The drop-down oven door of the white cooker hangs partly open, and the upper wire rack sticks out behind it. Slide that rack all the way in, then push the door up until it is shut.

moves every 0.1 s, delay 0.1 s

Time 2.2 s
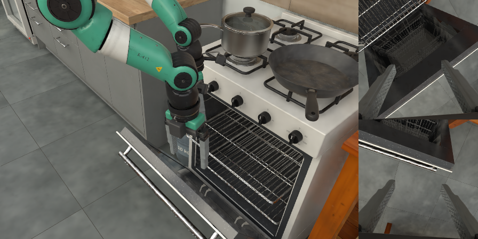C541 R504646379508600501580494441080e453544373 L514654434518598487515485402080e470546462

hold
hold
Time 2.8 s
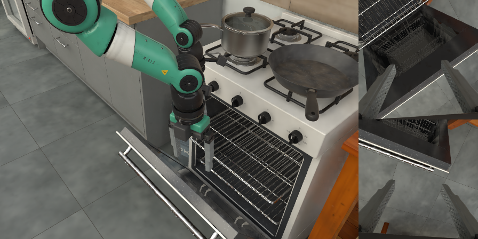C541 R505646378508600502582494442080e455544371 L515654433518598488516485403080e470546460

R491503506497495497500 L504499512498485499500
R487505509496493496500 L506498517497479498500
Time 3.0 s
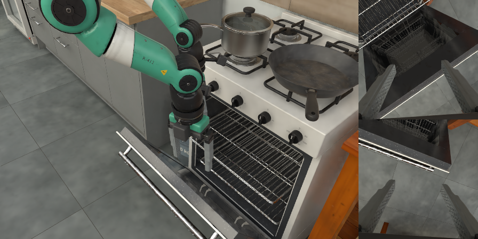C541 R505646378509600501582494443080e455544371 L515654434518598488519484403080e470546460

R486505510496492495500 L506498520497476498500
R485504510496491496500 L505497521496475498500
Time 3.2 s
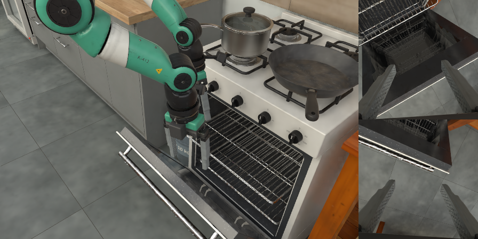C541 R503647379511599499584490447080e452545371 L516653436521597489530483406080e469546461

R485504509497491496500 L506497521496475498500
R485503509497491495500 L504497521496475498500
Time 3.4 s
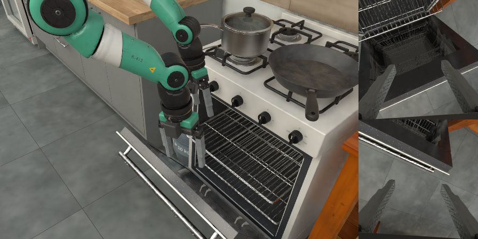C541 R501647381513599498586487451080e449545371 L517653440523597489542480412080e467546462

R485503508497491495500 L505496521496475498500
R485501507497491495500 L503496521496475498500
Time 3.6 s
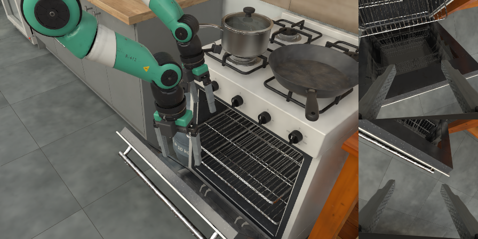C541 R498648382516599497588484455080e446546371 L518653443525596490554478418080e465546463

R486501507498491495500 L503496521496475498500
R486500506498491495500 L502496521496475497500
